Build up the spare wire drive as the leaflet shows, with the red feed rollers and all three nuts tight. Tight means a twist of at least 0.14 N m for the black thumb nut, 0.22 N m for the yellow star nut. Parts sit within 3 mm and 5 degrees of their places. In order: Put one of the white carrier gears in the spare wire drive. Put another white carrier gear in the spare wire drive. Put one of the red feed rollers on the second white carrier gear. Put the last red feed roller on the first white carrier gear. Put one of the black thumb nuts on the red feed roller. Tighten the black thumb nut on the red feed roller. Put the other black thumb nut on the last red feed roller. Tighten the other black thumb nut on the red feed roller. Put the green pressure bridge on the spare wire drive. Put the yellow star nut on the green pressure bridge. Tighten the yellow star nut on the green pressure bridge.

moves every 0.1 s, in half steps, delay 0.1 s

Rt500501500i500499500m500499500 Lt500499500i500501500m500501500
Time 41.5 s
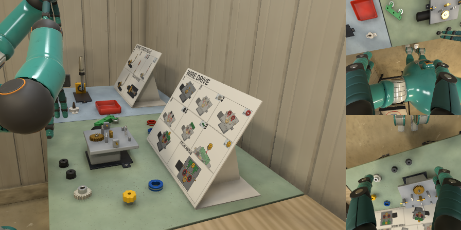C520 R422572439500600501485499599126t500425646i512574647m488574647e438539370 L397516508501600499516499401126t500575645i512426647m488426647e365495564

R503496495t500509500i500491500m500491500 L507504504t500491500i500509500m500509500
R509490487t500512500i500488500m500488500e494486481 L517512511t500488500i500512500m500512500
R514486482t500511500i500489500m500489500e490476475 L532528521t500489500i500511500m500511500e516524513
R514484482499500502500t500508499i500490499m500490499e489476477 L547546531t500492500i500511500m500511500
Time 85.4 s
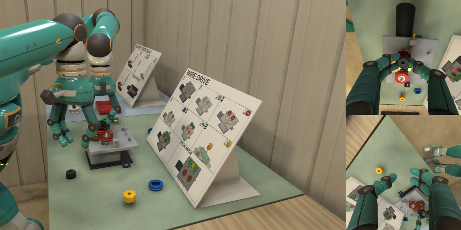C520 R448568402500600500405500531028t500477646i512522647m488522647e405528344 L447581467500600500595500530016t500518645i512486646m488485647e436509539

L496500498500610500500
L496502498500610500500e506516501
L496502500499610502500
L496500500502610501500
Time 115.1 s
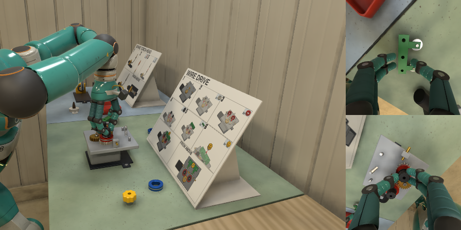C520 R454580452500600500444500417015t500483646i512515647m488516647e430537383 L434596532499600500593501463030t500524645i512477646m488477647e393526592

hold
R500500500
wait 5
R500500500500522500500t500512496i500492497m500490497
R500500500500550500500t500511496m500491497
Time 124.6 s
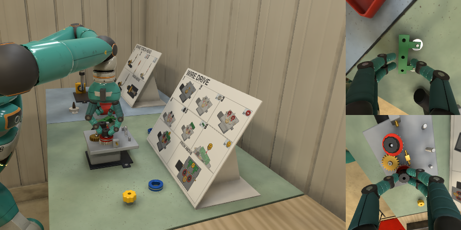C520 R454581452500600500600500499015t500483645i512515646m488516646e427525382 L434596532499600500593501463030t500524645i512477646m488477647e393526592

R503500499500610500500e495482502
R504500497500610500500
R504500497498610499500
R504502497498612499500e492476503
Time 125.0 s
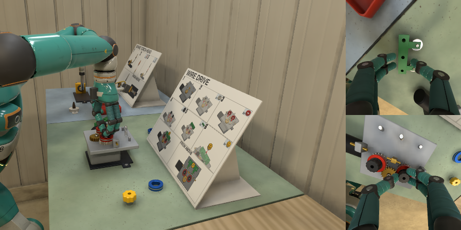C520 R454581452500600501566501425015t500483645i512514646m488516646e426521383 L434596532499600500593501463030t500524645i512477646m488477647e393526592

R502500496498604499500
R501500498498564499500
hold
hold
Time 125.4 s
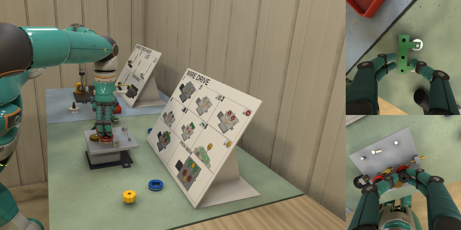C520 R454581452500600500503500400015t500483645i512514646m488516646e425518384 L434596532499600500593501463030t500524645i512477646m488477647e393526592

R501500498500500500500
R501500498500498500500t500509496i500495498m500495498
R501500498500490500500t500503499i500498499m500498499
R501500498500476500500t500499500i500501500m500501500
R501500498500440500500t500498500i500502500m500502500
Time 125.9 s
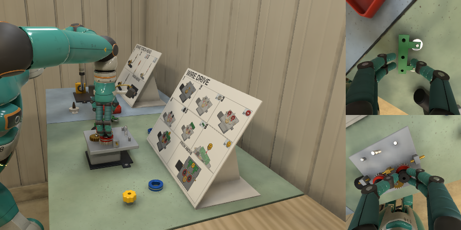C520 R454581452500600500505500400016t500483645i512515646m488516646e425518384 L434596532499600500593501463030t500524645i512477646m488477647e393526592

R499502497499406502500t500497500i500503500m500504500
R498502499501392503500i500503500e505516496
R500500500502388501500m500502500
R500498500502388501500m500499500
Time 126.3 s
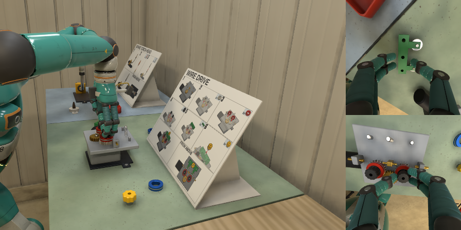C520 R454581452499600500562500421023t500478646i512517646m488519646e426521383 L434596532499600500593501463030t500524645i512477646m488477647e393526592

R498502499500388500500m500499500
R500500500500388500500i500502500m500500501e504514497
R500500500502388501500m500501500
R500500500502390501500
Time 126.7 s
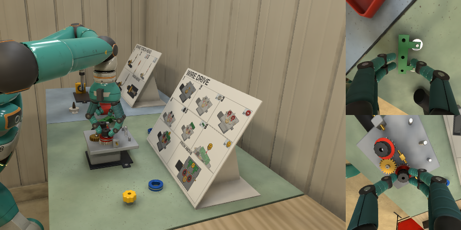C520 R454581452500600500600500495023t500478646i512519646m488519646e427525382 L434596532499600500593501463030t500524645i512477646m488477647e393526592

R501502498500390500500m500501500e503512499
R500500500500388500500
R500500500499388502500
R500500500501388503500
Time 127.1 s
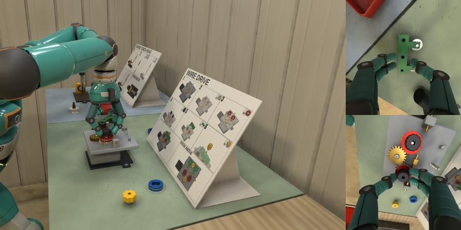C520 R454581452500600500570500571025t500479646i512520646m488520646e428528382 L434596532499600500593501463030t500524645i512477646m488477647e393525592

R502500501502388501500t500499500e504512502
R502500501500390500500i500501500
R500498500500390500500
R500498500502388501500e502508501
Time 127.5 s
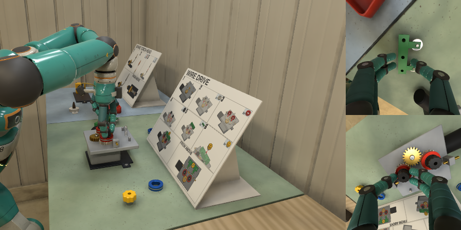C520 R454581452500600500493500600025t500478646i512520646m488520646e429532382 L434596532499600500593501463030t500524645i512477646m488477647e393526592

R500502500502388501500
R502502501500390500500
R502500501500388500500e503510504
R499500502500388500500
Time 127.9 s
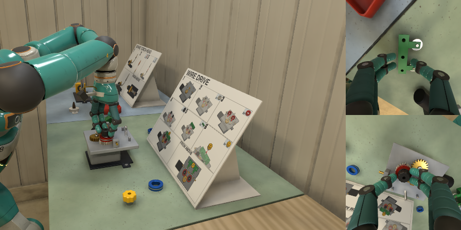C520 R454581452500600500420500560026t500478646i512521646m488520646e429535382 L434596532499600500593501463030t500524645i512477646m488477647e393526592

R499500502500390500500e500504500
R500500500502390501500
R500500500502396501500
R500502500500434500500
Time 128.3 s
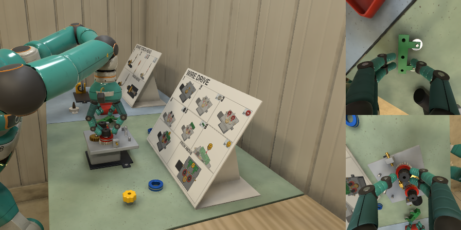C520 R454581452500600501402500480026t500478646i512521646m488520646e430536382 L434596532499600500593501463030t500524645i512477646m488477647e393525592

hold
hold
hold
R500500500500504500500t500505500i500495500m500496500
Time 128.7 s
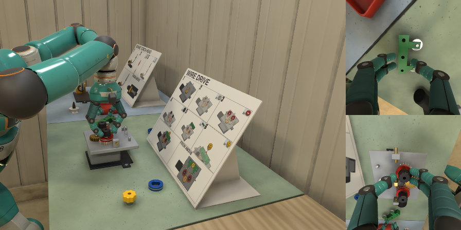C520 R454581452500600500412500453026t500478646i512521646m488520646e430537383 L434596532499600500593501463030t500524645i512477646m488477647e393526592

R500500500500510500500
R500500500500520500500t500505500m500495500
R501500498500536500500i500495500m500501500
R501500498500566500500t500502499i500499499m500498499e498488499
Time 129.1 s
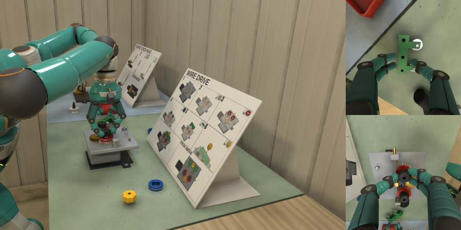C520 R454581452500600500408500460019t500481646i512517647m488518647e430537383 L434596532499600500593501463030t500524645i512477646m488477647e393526592

R500500500500594500500t500507497i500496498m500495498
R500500500498608499500t500511496i500495498m500491497
R500500500498610499500t500509497m500493498
R500498500500610500500t500509497i500494498m500492498e498486499
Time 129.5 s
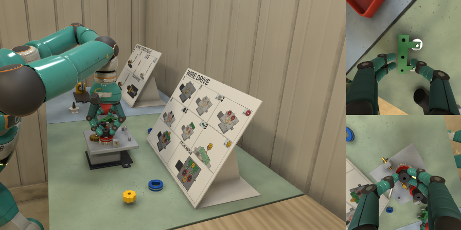C520 R454582451500600500403500524016t500483645i512516646m488517646e429535382 L434596532499600500593501463030t500524645i512477646m488477647e393525592

R500498500500610500500t500510496i500493497
R500500500498610499500
R500500500498610499500i500493498m500492497e496486498
R502500501501610498500
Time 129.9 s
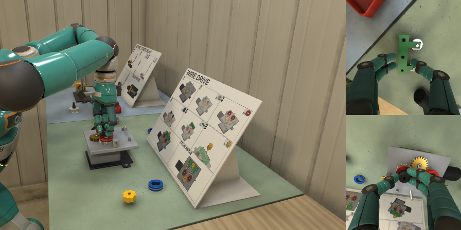C520 R454582451499600500452500588015t500484645i512515646m488517646e429533382 L434596532499600500593501463030t500524645i512477646m488477647e393526592

R502500501501610498500
R502500501500610500500e497484501
R502500501498608499500
R502500501498610499500
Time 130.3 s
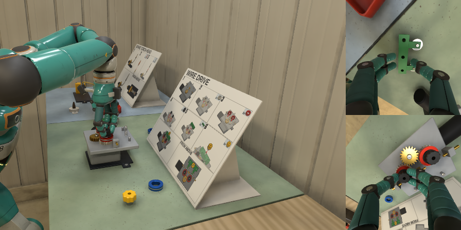C520 R454582451499600500533500594015t500483645i512515646m488516646e428530382 L434596532499600500593501463030t500524645i512477646m488477647e393526592

R502500501498610499500
R503500499498610499500e496482500
R503500499499610497500
R503500499499610497500
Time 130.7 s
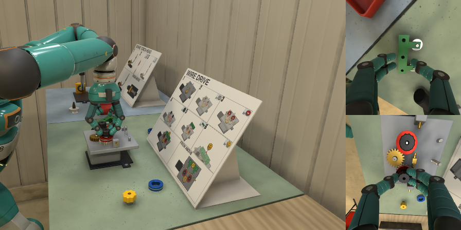C520 R454582452499600500592501539015t500483645i512515646m488516646e428527382 L434596532499600500593501463030t500524645i512477646m488477647e393525592

R503500499500610500500
R503500499500610500500e495480502 Le500502500
R503500499498610499500
R503500499498610499500
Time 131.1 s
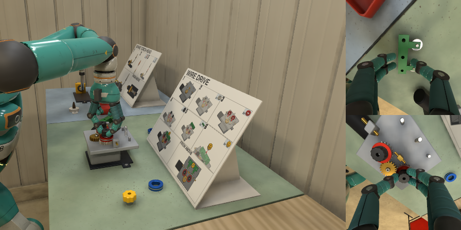C520 R454582452499600500591501458015t500483645i512515646m488516646e427524382 L434596532499600500593501463030t500524645i512477646m488477647e393526592

R504500497498610499500
R502500496498610499500e494478504
R502500496498602499500
R501500498498564499500
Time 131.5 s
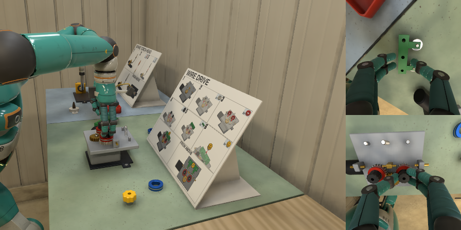C520 R454582452499600500530500405015t500483645i512515646m488516646e426520383 L434596532499600500593501463030t500524645i512477646m488477647e393525592

R501500498500522500500
hold
R501500498500500500500
R501500498500498500500t500509497i500496499m500495499 L500502500t500504500i500496500m500496500
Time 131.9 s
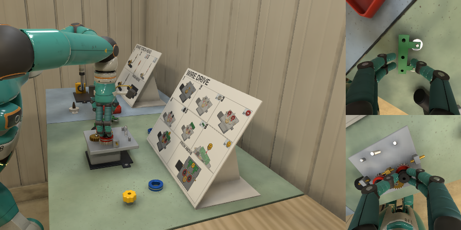C520 R454582452500600500502500400015t500483645i512515646m488516646e426519383 L434596532499600500593501463030t500524645i512477646m488477647e393525592

R499500497500490500500t500503499i500499500m500498500 L499512497
R499500497500476500500t500499500i500501500m500501500 L498522495
R501500498500440500500t500498500i500502500m500502500 L499526497m500498500
R501500498500404500500t500497500i500503500m500504500e504512497 L500526500
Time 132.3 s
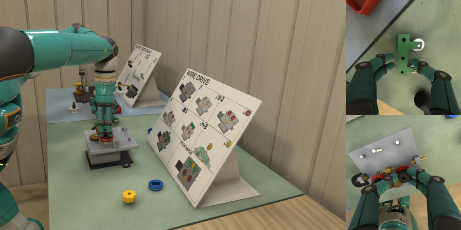C520 R454581452500600500516500401018t500481646i512515646m488517646e426519383 L434599531499600500593501463037t500527645i512473646m488474647e394526592

R498502499500390500500 L500522500
R498502499501388503500m500501500 L500518500499500497500
R500502500501388503500t500500499 L500510500
R500498500502390501500i500502500e505512498
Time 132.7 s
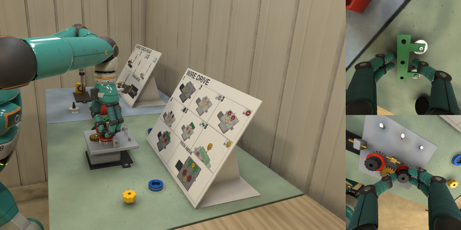C520 R454582452499600500584501445023t500479646i512518646m488520646e427523382 L434604532500600500593500463038t500528645i512473646m488473647e395526592

R500498500502390501500
R501500498500388500500 L500500500
R500500500500388500500m500501500e503512499
R500500500502388501500i500501500
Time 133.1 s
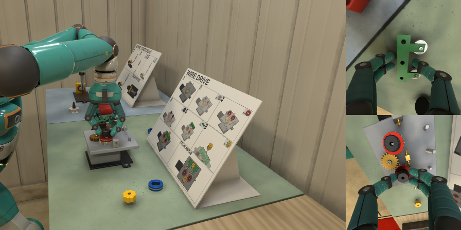C520 R454582452500600500596500526024t500478645i512520646m488519646e428527382 L434604532500600500593500463038t500528645i512473646m488473647e395527592

R500500500502388501500
R500502500502390501500e503512499
R500500500500388500500
R500500500500388500500
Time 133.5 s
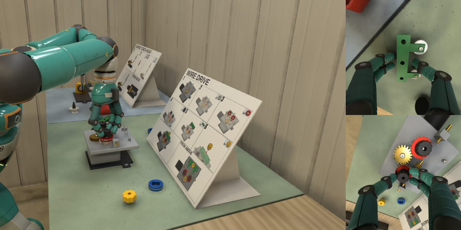C520 R454582452500600501544500590025t500478645i512520646m488520646e428530382 L434604532500600500593500463038t500528645i512473646m488473647e395527592

R500500500502388501500
R502500501500390500500m500501500e502508501
R502500501500390500500
R500500500499388502500
